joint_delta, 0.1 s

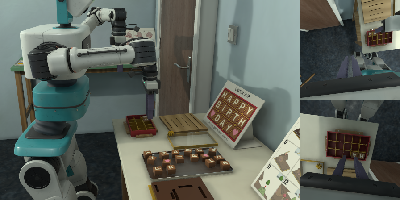R joints 97 0 -105 88 -83 75 79, 399 67 55, 0 0 -100, -13 99 0, 33. L joints 146 70 -118 141 -60 93 76, 260 260 218, 0 0 -100, 16 -99 0, 14. Torso joints 380. Base. Camera 335 -1200 562, 5 94 -33, 100 -5 2

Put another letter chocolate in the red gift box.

R501564492498501500477500 B500500500
